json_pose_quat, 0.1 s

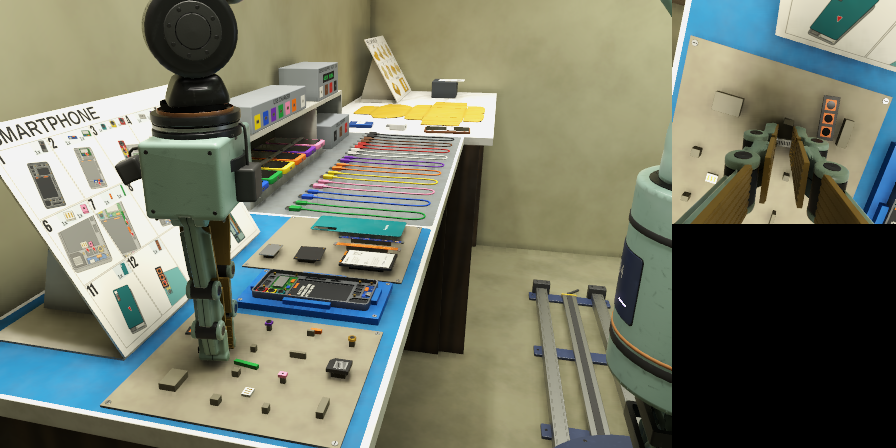R 660 447 827, 0 0 -100, 16 -99 0, 15. Camera 363 976 1181, 26 -90 -35, -96 -27 -1
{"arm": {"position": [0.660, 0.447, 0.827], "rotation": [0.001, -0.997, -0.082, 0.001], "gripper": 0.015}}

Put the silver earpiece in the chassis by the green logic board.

{"arm": {"position": [0.660, 0.446, 0.834], "gripper": 0.012}}
